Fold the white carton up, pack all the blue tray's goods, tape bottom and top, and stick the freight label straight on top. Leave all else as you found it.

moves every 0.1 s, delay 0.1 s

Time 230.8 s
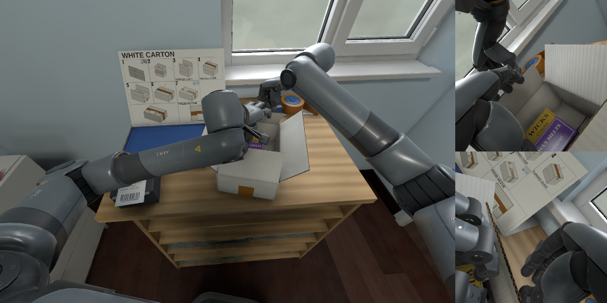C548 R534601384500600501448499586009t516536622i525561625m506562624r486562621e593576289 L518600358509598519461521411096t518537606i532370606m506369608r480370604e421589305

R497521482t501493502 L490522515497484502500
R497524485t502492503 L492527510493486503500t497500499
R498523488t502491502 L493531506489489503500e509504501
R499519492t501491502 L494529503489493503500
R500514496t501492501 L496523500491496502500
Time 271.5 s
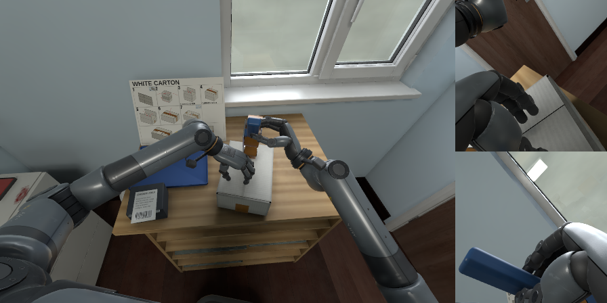C548 R520594353402500519518462591017t517528624i525559624m506563624r486567621e592616239 L504637346522597496404522519045t516484624i526423625m506422625r485422621e410596292

R499504490 L468507522496500482500
R499505489498500500500 L482513513497500489500
R499505488 L492517506
R499505488 L498517502
R498505488 L500513501500500500500
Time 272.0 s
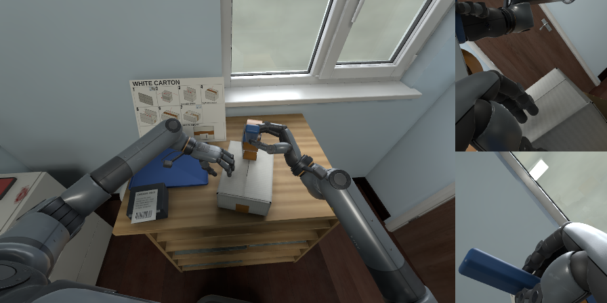C548 R519594347402500519518462591017t517528624i525559624m506563625r486567621e593617233 L495643353540591492410541517045t516484624i526423625m506422625r485422621e410600289

R498505488498500500500 L499508500
R499505489 L499506500
R499505490498500500500
R499506490t508535485
R499505489498500501500 Lm500503501
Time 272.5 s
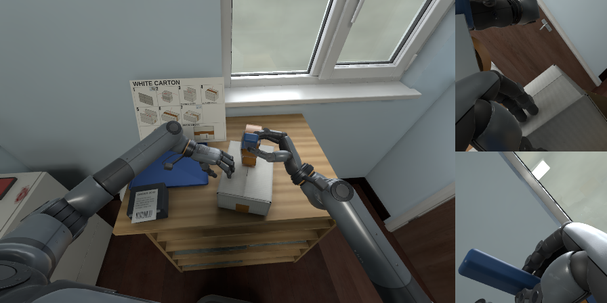C548 R518595340402500519518461590017t517528624i525559624m506563625r486567621e593617228 L495644353541591493411542518046t516484624i526423625m506421624r485422621e411601289

R499506488499500500500
R498506488
R498506488499500500500 Lm500504500
R498507487
R498506487499500500500
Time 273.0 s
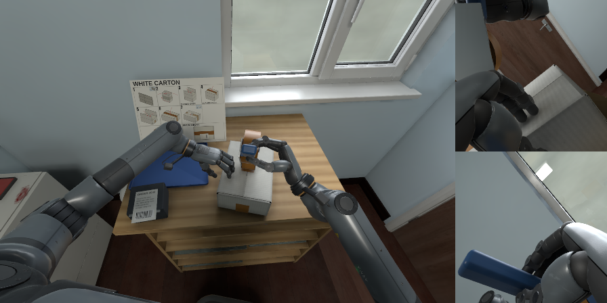C548 R516596332402500520518458589017t516528624i525559624m506563625r486568621e590618220 L495644353541591493411542518046t516484624i526423625m506421624r485422621e411601289

R498506487i499489496
R498506487499499500500 Lm500504501
R498507487499499500500
R498506487499500500500
R498506487499500500500 Lm500505500
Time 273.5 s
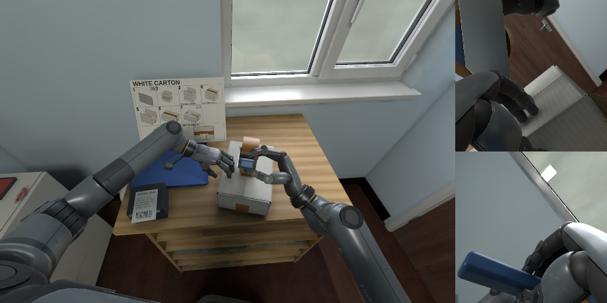C548 R515597325402500519517456588017t515528624i525559624m506563625r486568622e586619211 L495644353542591493411542518046t516484624i526423625m506421625r485422621e411601289

R498506487499500500500
R498506487499500500500
R498507487499500500500
R498507487499500500500t511536485m500484492e498496485
R498506487499500500500
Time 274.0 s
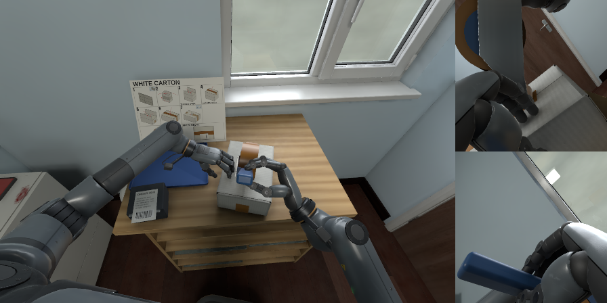C548 R513598317402500520517452586017t515528624i525559624m506563625r485569622e581618203 L495644353542591493411542518046t516484624i526423625m506422625r485422621e411601289

R498507487500499500500 L500505500m500505500
R498507488500499500500
R498507488500500500500
R498506487500500500500
R498506487499500500500
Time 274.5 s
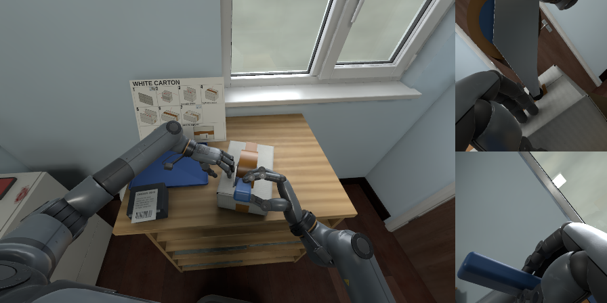C548 R512599309402500519516447583017t515528624i525559624m506563625r485569622e575617195 L495644353542591493411542518045t516484624i526423625m506422625r485422621e411601289

R497506487499500500500
R497507487500500500500
R498507487500500500500 Lm500505500
R498506487500499500500
R498506487500499500500
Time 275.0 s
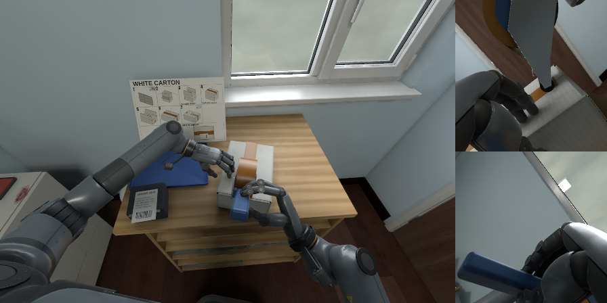C548 R510601301402500519516443581017t516528624i525559624m506563625r485569622e570614187 L495644353542591493411542518045t516484624i526423625m506422625r485422621e411601289

R498506487499500500500
R497505487499500500500
R497505488499500500500 Lm500505499
R498505488t512536484i499490496r500490497
R498504488498500500500
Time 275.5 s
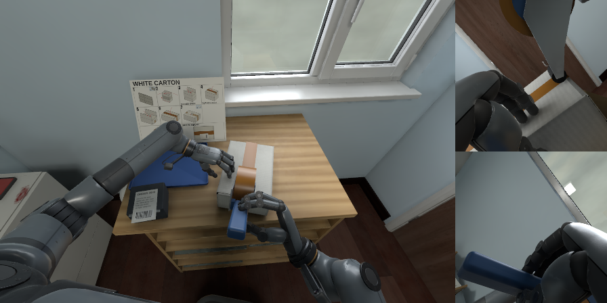C548 R509602294402499519516441579017t516528624i525559624m506563625r485569622e566610180 L495644353541591493411542518045t516484624i526423625m506422624r485422621e411601289

R497504488 Lm500506500
R497505488e502490489
R497501488t497531487i498479493m500491496r500499500e501491491
R498503491502499500500t490530487i498478492m500497499r500500501
R499507495505499499500
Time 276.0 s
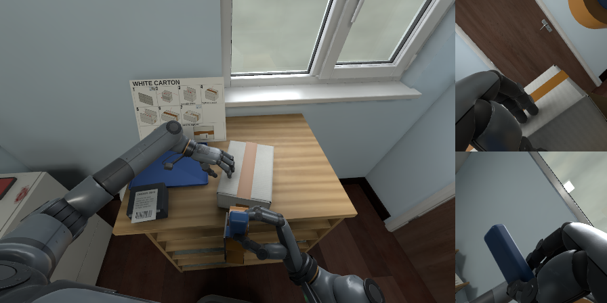C548 R507604287402500519516441579013t529531623i525564625m506556622r486560619e564605175 L495644353541591493411542518045t516484624i526423625m506422625r485422621e411601289

R500512500508500498500t492531487i498479492m500494497
R500514502510500498500r500498500
R500514503512500498500
R500511502515500497500t493531486m500492496
R500507502518500496500
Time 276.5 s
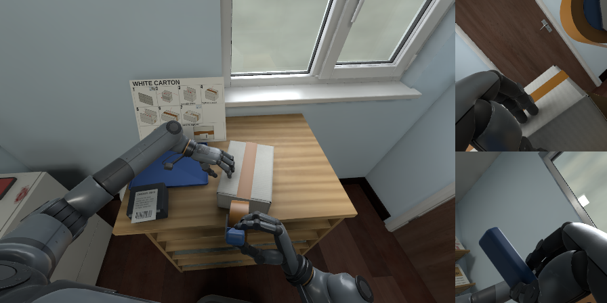C548 R507611287402500519513426566014t526531623i525564625m506558622r486558620e559610179 L495644353541591493411542518045t516484624i526423625m506422625r485422621e411601289

R500503502520500496500t492531486r500498500e507513518
R500500502522500496500e513513520
R500500502523500495500t491532486m500492497
R500500502523500495500
R500500502521500496500t491532486i499480492r500498500e507510520
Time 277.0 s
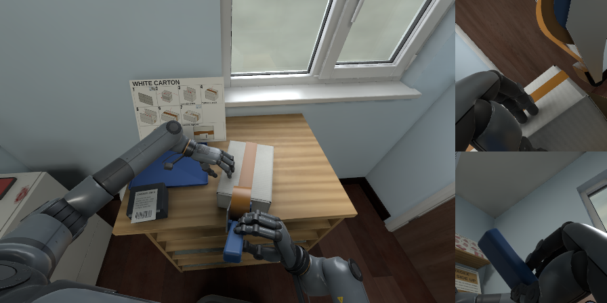C548 R507612287402500520506404528015t524530623i525564625m506558623r487556620e561616189 L495644353541591493411542518045t516484624i526423625m506423625r485422621e411601289

R500500502520499496500e516508520
R500500502516499497500
R500500502511500498500t489533486i499481493m500494497r500498500
Rt487533486i499481493m500495498
R500499502503500499500t485533485i499481493m500496498
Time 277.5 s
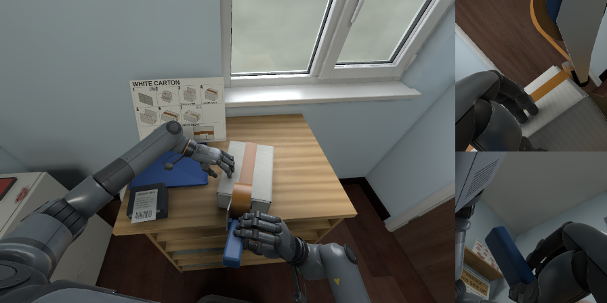C548 R507612287402500519502401510014t527530623i525565625m506555622r487553620e564619195 L495644353541591493411542518045t516484624i526423625m506423625r485422621e411601289

hold
Lm500505499
Rt484533485r500501500
R500499502503500499500
R500498502504500499500
R500497502506500499500t483533485m500497499r500499500
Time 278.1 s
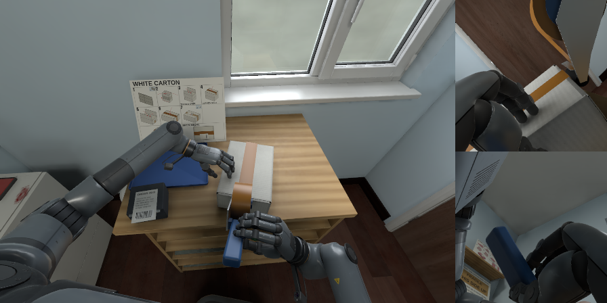C548 R507612287402500519502400509014t526530623i525565625m506555622r487554620e565619195 L495644353541591493411542518045t516484624i526423625m506422624r485422621e411601289

R500495502507500498500
R500495502508500498500
R500496502508500499500i499480493r500501500
R500500503
R500503503e504502505
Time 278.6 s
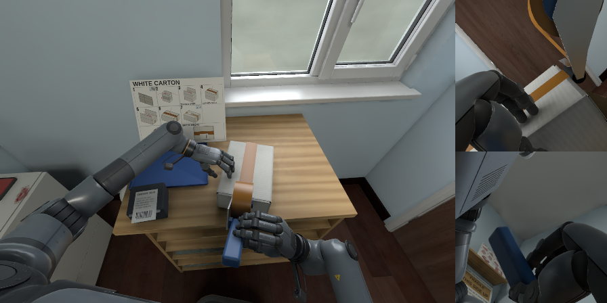C548 R507611287402499519501400502014t527530623i525566626m506555622r487553620e565620197 L495644353541591493411542518045t516484624i526423625m506422624r485422621e411601289

R501505503t483533484m500499499r500499500
R501506503 Lm500506500
R500506503
R500505503t483533485m500498500r500501500
R500505503
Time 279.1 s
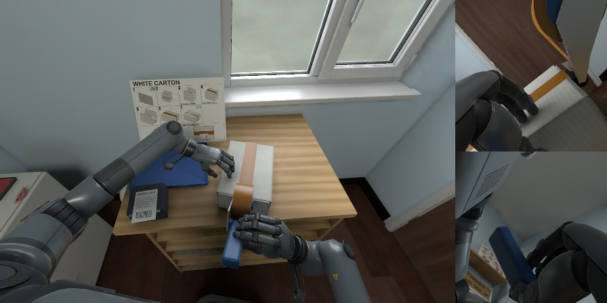C548 R507614287402499519501400502014t527531623i525567626m506556622r487553620e565620197 L495644353541591493411542518045t516484624i526423625m506422625r485422621e411601289

R501506503
R501506503i499478492r500499500
R500506503
R500506504
R500505504i499478492m500499500r500501500
